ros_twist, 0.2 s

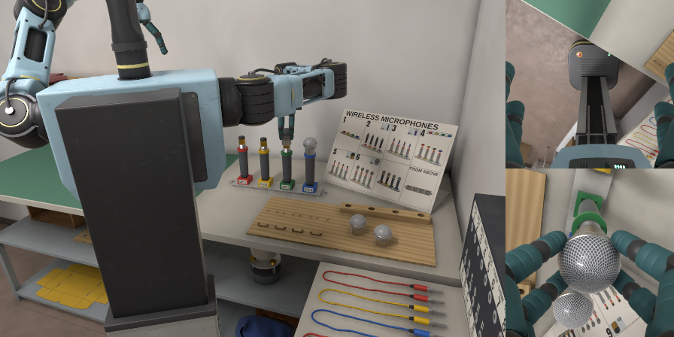R 539 -415 1008, 4 1 -100, 96 -27 3, 32, tips 19 -25 130, 19 24 130, -19 24 131, -19 -24 130. L 482 38 1338, 0 0 -100, 0 -100 0, 112, tips 19 66 131, 19 -66 131, -19 -66 131, -19 66 131. Base. Camera -713 -133 1441, 91 -11 -40, -14 -99 -6

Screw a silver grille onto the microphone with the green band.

right_twist: {linear: {x: -0.012, y: -0.005, z: -0.022}, angular: {x: 0.02, y: -0.06, z: 0.00}}
right_gripper: {position: 0.017}
right_thumb: {thumb_x: 0.000, thumb_y: 0.000, thumb_z: 0.000}
right_index: {index_x: 0.000, index_y: 0.000, index_z: 0.000}
right_middle: {middle_x: 0.000, middle_y: 0.000, middle_z: 0.000}
right_ring: {ring_x: 0.000, ring_y: 0.000, ring_z: 0.000}
left_twist: {linear: {x: 0.000, y: 0.000, z: 0.000}, angular: {x: 0.00, y: 0.00, z: 0.00}}
left_gripper: {position: 0.112}
left_thumb: {thumb_x: 0.000, thumb_y: 0.000, thumb_z: 0.000}
left_index: {index_x: 0.000, index_y: 0.000, index_z: 0.000}
left_middle: {middle_x: 0.000, middle_y: 0.000, middle_z: 0.000}
left_ring: {ring_x: 0.000, ring_y: 0.000, ring_z: 0.000}
cmd_vel: {linear: {x: 0.000, y: 0.000}, angular: {z: 0.00}}
